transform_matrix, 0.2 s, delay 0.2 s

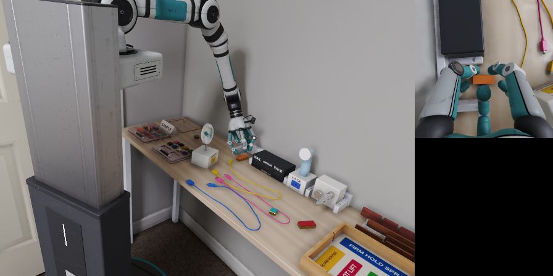R 566 -287 56, -22 -45 -87, -21 89 -40, 41, tips 0 -26 147, 25 -8 147, 23 31 147, 12 -17 93, -37 -12 147. Base. Camera -567 -613 625, 83 38 -42, 45 -89 9
matrix: -0.952 -0.211 -0.223 0.566 -0.093 0.891 -0.445 -0.287 0.293 -0.403 -0.867 0.056; gripper: 0.041; thumb: 0.000 -0.026 0.147; index: 0.025 -0.008 0.147; middle: 0.023 0.031 0.147; ring: 0.012 -0.017 0.093; little: -0.037 -0.012 0.147
base: 0.000 0.000 0.000

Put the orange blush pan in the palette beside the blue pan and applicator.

matrix: -0.952 -0.211 -0.223 0.565 -0.093 0.891 -0.445 -0.288 0.293 -0.403 -0.867 0.045; gripper: 0.042; middle: 0.024 0.033 0.147; ring: 0.012 -0.017 0.094; little: -0.039 -0.013 0.147
